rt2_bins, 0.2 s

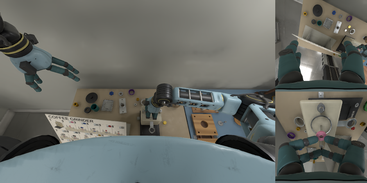R 301 -64 938, 0 19 -98, -100 1 0, 11, tips 19 -13 109, 19 14 110, -19 6 107, -19 -6 107. L 333 297 1211, 0 0 -100, 34 -94 0, 112, tips 19 66 131, 19 -66 131, -19 -66 131, -19 66 131. Base. Head 0 62. Camera 117 1 1523, 47 0 -88, 0 -100 0

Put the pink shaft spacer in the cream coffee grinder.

0 128 128 127 128 128 128 255 128 128 128 128 128 128 128 128 128 128 128 128 128 128 128 128 128 128 0 128 128 128 128 128 128 128 128 128 128 128 128 128 128 128 128 128
